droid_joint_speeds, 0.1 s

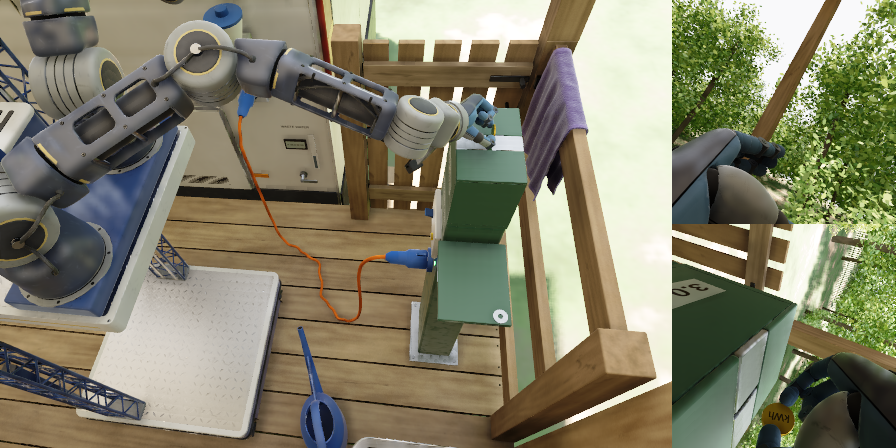R joints -47 76 -65 67 135 52 -158, 924 170 1132, 82 0 -57, 0 100 0, 13, tips 14 21 91, 15 55 91, 5 38 54, -9 36 48. L joints 99 32 21 134 96 96 -94, 456 417 1320, 77 -64 6, -56 -71 -43, 81, tips 13 10 103, 18 -89 104, 3 -89 105, -11 -90 102. Torso joints 718. Camera 768 -418 1757, -14 51 -85, 99 12 -9

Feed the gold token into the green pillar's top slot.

[0.01, 0.05, 0.03, 0.00, 0.07, -0.01, -0.07, 0.89, 0.000, 0.000, 0.000, 0.000, 0.000, 0.000, 0.000, 0.000, 0.000, 0.000, 0.000, 0.000, 0.00, 0.00, 0.00, 0.00, 0.00, 0.00, 0.00, 0.00, 0.000, 0.000, 0.000, 0.000, 0.000, 0.000, 0.000, 0.000, 0.000, 0.000, 0.000, 0.000, 0.000]
